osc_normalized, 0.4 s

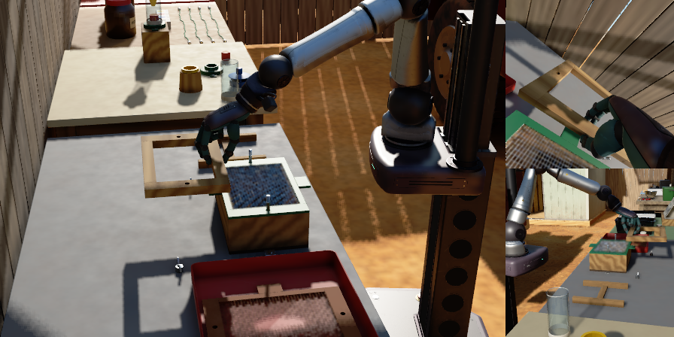R 545 313 174, 12 1 -99, 97 20 12, 20, tips 15 30 124, 24 65 126, 6 65 126, -10 42 56, -22 42 51. Base. Camera 399 1802 870, 4 -90 -44, -100 -4 0

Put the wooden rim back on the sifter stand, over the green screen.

[-0.577, -0.113, -0.003, 0.000, 0.000, 0.000, 0.89, 0.000, 0.000, 0.000, 0.000, 0.000, 0.000, 0.000, 0.000, 0.000, 0.000, 0.000, 0.000, 0.000, 0.000, 0.000, 0.000, 0.000, 0.000]
